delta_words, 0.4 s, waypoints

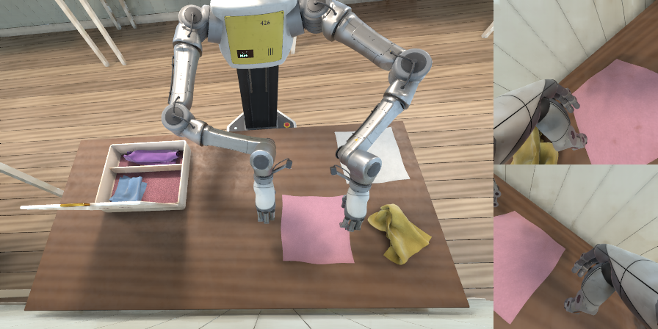R 4 895 257, -1 100 1, -2 1 -100, 54, tips 13 16 134, 25 86 135, 7 86 135, -11 86 132. L 278 916 229, 0 100 1, 10 -1 100, 53, tips 13 -16 134, 25 -85 135, 7 -85 136, -11 -86 131. Base. Camera 999, -8 89 44, 100 9 0

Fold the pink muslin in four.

R right 86 down 51 near 51 cw 1t500500500i500500500m500499500r500500500 L right 5 down 30 near 30 ccw 3 open 1t500500500i500500500m500500500r500500500 B500500500
